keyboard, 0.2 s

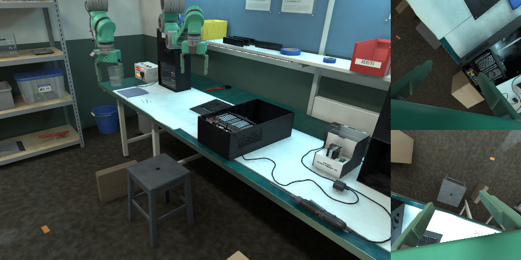R -397 378 1306, 0 100 0, -97 0 25, 104. L -2 345 1359, 0 100 0, 97 0 -25, 104. Base. Camera 1454, 0 44 90, 100 -1 0

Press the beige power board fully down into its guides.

B -1 6 -1.0
